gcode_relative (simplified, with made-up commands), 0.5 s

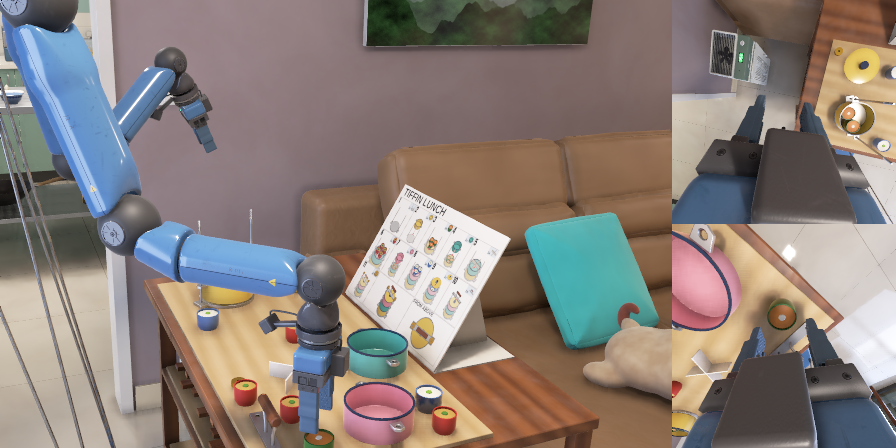R 418 -515 888, 0 0 -100, -66 -76 0, 60. L 484 382 1131, 41 16 -90, 2 -99 -17, 51. Base. Camera 3 -1484 1539, 39 87 -31, 91 -40 3

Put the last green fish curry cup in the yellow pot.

T1 G91 G1 X0.8 Y2.1 Z-35.1
